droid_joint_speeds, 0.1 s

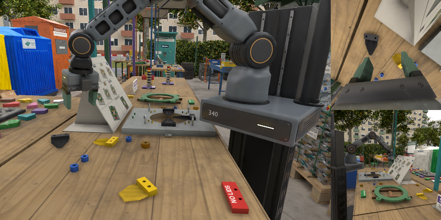R joints 36 47 82 -16 45 68, 494 -355 135, -1 -23 -97, -100 5 0, 70. Torso joints 589. Base. Camera 790 322 302, -69 -67 -26, -70 71 3

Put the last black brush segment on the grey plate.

[0.05, 0.89, -1.53, 0.08, 0.80, 0.53, 0.26, 0.000, 0.000, 0.000, 0.00]
